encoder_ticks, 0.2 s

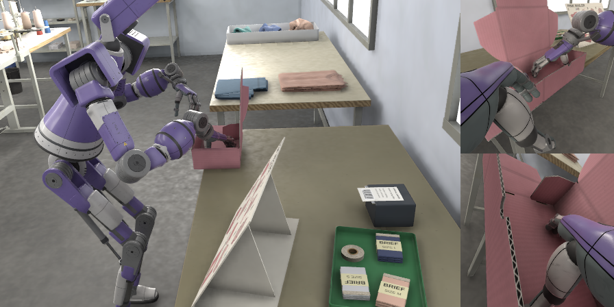R joints 52 27 -46 113 38 -70 -1, 435 -3 796, 2 1 -100, 57 82 2, 96, tips 16 -37 105, 21 130 107, 5 132 107, -13 131 104. L joints -3 29 39 128 96 -85 -22, 281 248 893, -12 -56 -82, -85 49 -21, 67, tips 15 -5 125, 21 -87 126, 4 -87 125, -13 -89 122. Torso joints 415. Base. Camera 627 -1618 1579, -8 90 -43, 100 6 -5
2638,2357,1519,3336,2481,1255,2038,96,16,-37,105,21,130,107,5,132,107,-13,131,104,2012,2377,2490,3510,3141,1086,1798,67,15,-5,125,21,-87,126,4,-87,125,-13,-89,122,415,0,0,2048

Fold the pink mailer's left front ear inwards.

2637,2357,1512,3319,2489,1260,2023,96,13,-33,108,21,130,107,8,120,113,-12,130,104,2014,2379,2489,3508,3141,1086,1799,64,15,-9,125,21,-85,125,4,-86,125,-13,-89,122,414,0,0,2048
